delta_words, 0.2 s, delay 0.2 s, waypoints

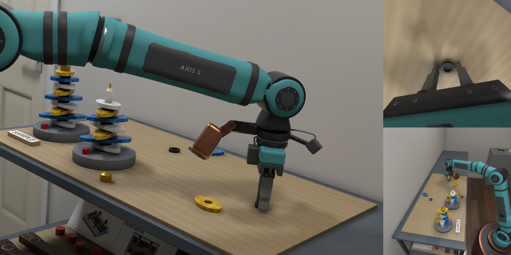R 192 393 1075, 0 100 0, -5 0 -100, 42. Base. Camera 417, 3 23 97, 99 -11 0

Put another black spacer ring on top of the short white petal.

R down 4 near 1 tipaway 0 close 24 B500500500
